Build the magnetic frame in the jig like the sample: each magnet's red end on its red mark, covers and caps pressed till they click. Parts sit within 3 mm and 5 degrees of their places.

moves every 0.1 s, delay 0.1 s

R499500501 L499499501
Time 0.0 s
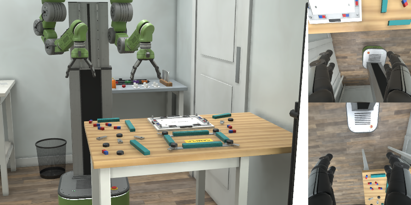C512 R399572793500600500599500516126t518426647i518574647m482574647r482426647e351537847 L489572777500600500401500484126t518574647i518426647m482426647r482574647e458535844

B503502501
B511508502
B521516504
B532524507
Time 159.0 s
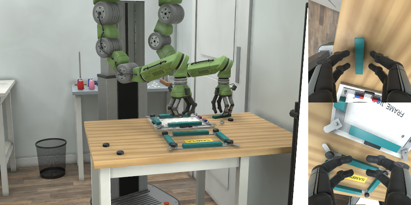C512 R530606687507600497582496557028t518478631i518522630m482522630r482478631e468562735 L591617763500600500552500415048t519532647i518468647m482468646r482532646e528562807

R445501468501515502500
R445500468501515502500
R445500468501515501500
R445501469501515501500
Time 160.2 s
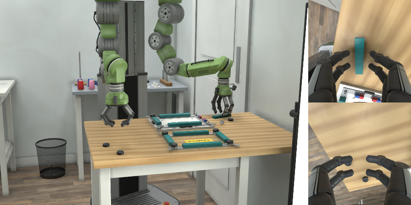C512 R461606646502600499600498493028t518478631i518522630m482522630r482478631e448561722 L590617763500600500552500415048t519532647i518468647m482468646r482532646e528562807

R452499473501513501500
R459499477500511502500
R474499485500507502500
R487499493499504501500
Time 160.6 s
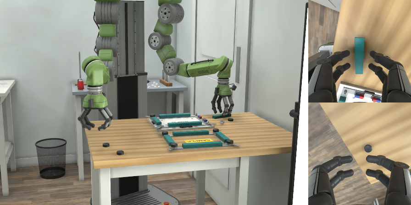C512 R443606636501600501597499477028t518478631i518522630m482522630r482478631e442557712 L590617763500600500552500415048t519532647i518468647m482468646r482532646e528562807

R495499499
R499499501
hold
hold
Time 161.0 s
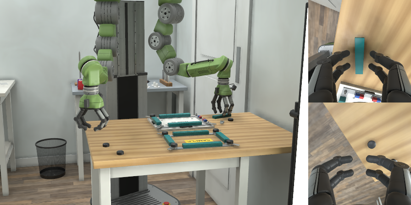C512 R440606634500600500596500473028t518478631i518522630m482522630r482478631e441556710 L590617763500600500552500415048t519532647i518468647m482468646r482532646e528562807

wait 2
R501499502
hold
R501499502
hold
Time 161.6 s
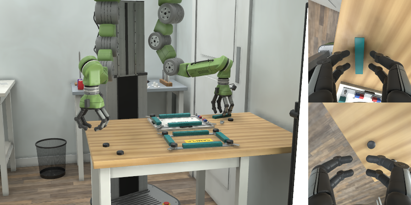C512 R440606634500600500596500473028t518478631i518522630m482522630r482478631e441556710 L590617763500600501552500415048t519532647i518468647m482468646r482532646e528562807

hold
hold
L499506501t500494500i500506500m500505500r500495500
L498511501500499500500t500488500i500512500m500511500r500489500
L499509501t500487500i500512500m500512500r500488500
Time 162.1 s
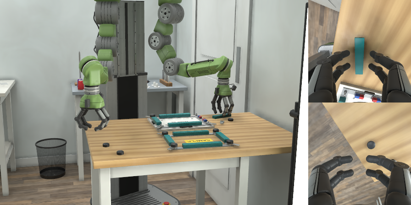C512 R440606634500600500596500473028t518478631i518522630m482522630r482478631e441556710 L590618763500600500552500415048t519532647i518468647m482468646r482532646e528562807

L500504501t500492500i500511500m500512500r500488500
Lt500494500i500506500m500505500r500495500
Li500504500m500505500r500495500
Lt500494498i500507497m500506498r500494498
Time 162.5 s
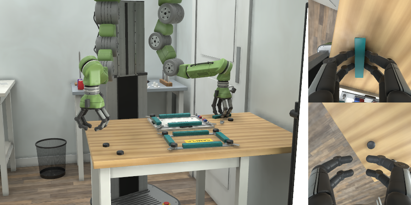C512 R440606634500600500596500473028t518478631i518522630m482522630r482478631e441556710 L590621763500600501553501415022t519519647i518481647m482481647r482519647e527563807

Lt500488494i500518492m500516493r500483493
Lt500484492i500523489m500521490r500479490
L500499501t500487495i500519492m500517493r500482493
L500496501t500486494i500521491m500519492r500481492
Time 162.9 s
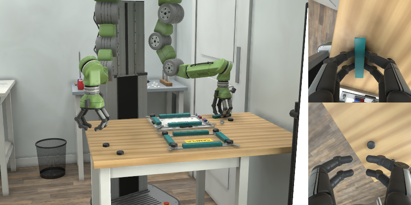C512 R440606634500600500596500473028t518478631i518522630m482522630r482478631e441556710 L590621763500600501553501415018t519517646i518483646m482483646r482517646e527563807

L499492500499499500500t500484493i500524489m500522490r500478490
L498486498499497500500
L494482495500493500500
L484481487500482500500
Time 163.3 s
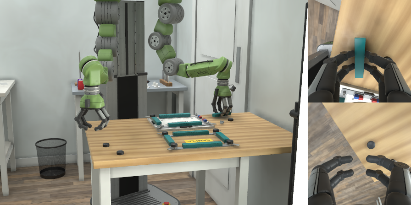C512 R440606634500600500596500473028t518478631i518522630m482522630r482478631e441556710 L590618763500600500555500416018t519517646i518483646m482483645r482517646e527562808

L475481477500470500500
L468485470500461501500
L464490466500456501500
L462495464500453501500
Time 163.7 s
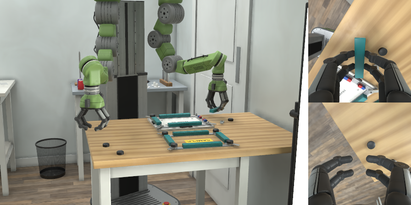C512 R440606634500600500596500473028t518478631i518522630m482522630r482478631e441556710 L580610753501600500583500444018t519517646i518483646m482483645r482517646e526558808

L463499465499454501500
L468503470499461501500
L475506477499470501500
L486507487499482500500
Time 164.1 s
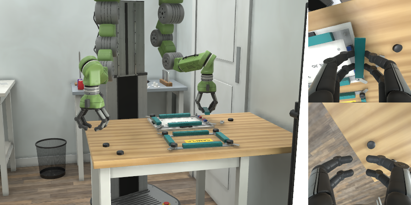C512 R440606634500600500596500473028t518478631i518522630m482522630r482478631e442556710 L565609739500600501600500506018t519517646i518483646m482483645r482517646e526554805

L494507495499492500500
L498506500
L500504501
hold
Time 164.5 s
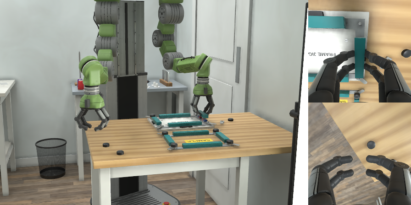C512 R440606634500600500596500473028t518478631i518522630m482522630r482478631e441556710 L561612735501600500597499523018t519517646i518483646m482483645r482517646e526554804

hold
hold
L500501501
L499503501
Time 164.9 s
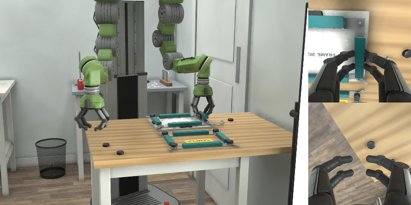C512 R440606634500600500596500473028t518478631i518522630m482522630r482478631e441556710 L561613735500600500597500523018t519517646i518483646m482483645r482517646e526554804

L499505501
L500507501
L501507501500499500500
L501505501
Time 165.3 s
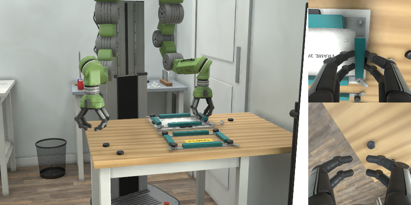C512 R440606634500600500596500473028t518478631i518522630m482522630r482478631e441556710 L560616735500600500597500523018t519517646i518483646m482483645r482517646e526555804

L500503501
L500502501
L500501501
hold
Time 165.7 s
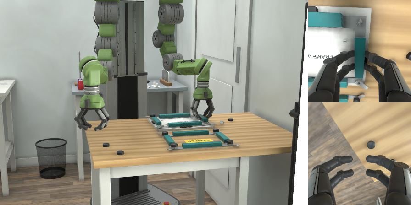C512 R440606634500600500596500473028t518478631i518522630m482522630r482478631e441556710 L561617734500600500597500523018t519517646i518483646m482483645r482517646e526555804

hold
R505504502497502501500t500495500i500505500m500505500r500495500 Lt500491497i500513496m500512496r500488496
R511509502492503503500t500494500i500507500m500506500r500494500 Lt500499500i500501500m500501500r500499500
R519518503486505506500i500506500m500506500 Lt500501500i500499500m500499500r500501500
R524525504481507507500 Lt500502500i500499500m500499500r500502500
R520524504485505504500 Lt500502500i500499500m500499500r500502500
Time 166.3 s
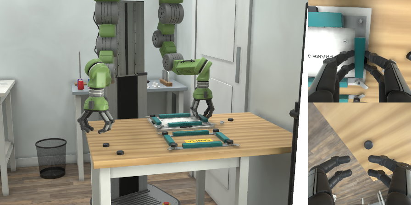C512 R444610634495599489595501469039t518473631i518527630m482527630r482473631e444561717 L561617734500600500597500523021t519518646i518481647m482481646r482518646e526555804

R511518502491502502500 Lt500503500i500498500m500498500r500503500
R504513501496501501500 Lt500507500i500495499m500494499r500506500
R501509501 L499501501i500495500m500494500r500508501
R500505501 Lt500504500m500496500r500508501
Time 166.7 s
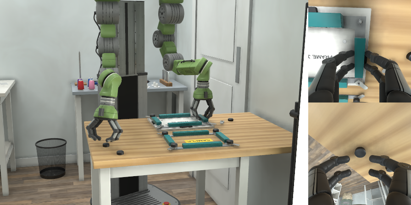C512 R450619634490596475593501464041t518472631i518529630m482529631r482472631e446566726 L561617735500600500597500523026t519521646i518479647m482479646r482520646e526555804

L500500501r500508501
L501496501
R500498501 L501491501r500501501
L500485501m500500501r500498501
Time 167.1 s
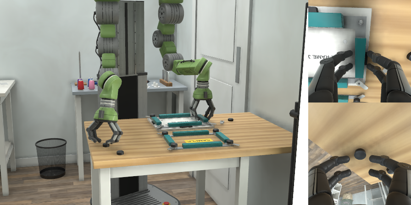C512 R450621634490596475593501464041t518472631i518529630m482529631r482472631e446567726 L561617734500600500597500523034t519525646i518475647m482475646r482528646e526555804

L502481502r500497500
L510480505500497500500
L519482509500493500500
L531488515500489500500r500499500
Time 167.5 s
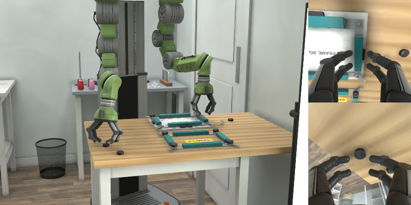C512 R450620634490596475593500464041t518472631i518529630m482529631r482472631e446567726 L562609735500600500597500525034t519525646i518475647m482475647r482526647e527553804

L540494522500485500500
L543498528500483500500
L542499532500483500500
L539500537501483500500
